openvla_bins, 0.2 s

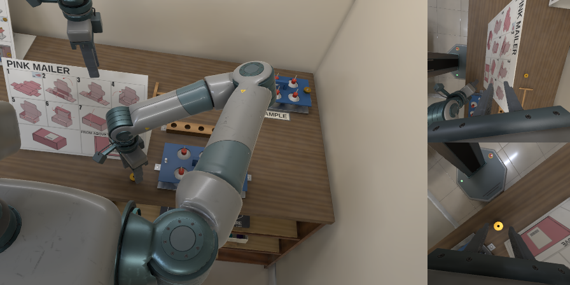R -256 93 983, -11 53 84, -65 -68 34, 56. L -323 -202 836, -11 54 83, -20 -84 51, 30. Base. Camera 950, 12 -54 -84

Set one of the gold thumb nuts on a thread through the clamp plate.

127 135 139 128 128 128 112 128 128 128 128 128 128 60 128 128 128
